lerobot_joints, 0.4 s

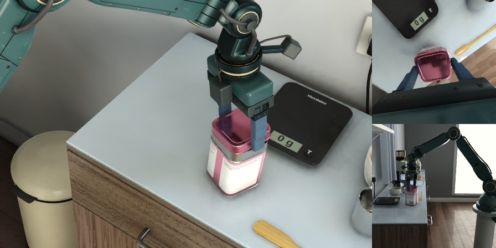R joints 21 34 90 10 50 -5, 478 -227 130, 5 -15 -99, -42 -90 11, 81. Camera -175 -497 850, 60 34 -72, 55 -83 7
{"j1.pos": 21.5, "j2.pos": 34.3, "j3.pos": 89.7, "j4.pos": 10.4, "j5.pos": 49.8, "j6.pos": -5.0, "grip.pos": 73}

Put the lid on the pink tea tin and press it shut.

{"j1.pos": 24.3, "j2.pos": 37.4, "j3.pos": 85.6, "j4.pos": 3.7, "j5.pos": 55.1, "j6.pos": -2.6, "grip.pos": 58}
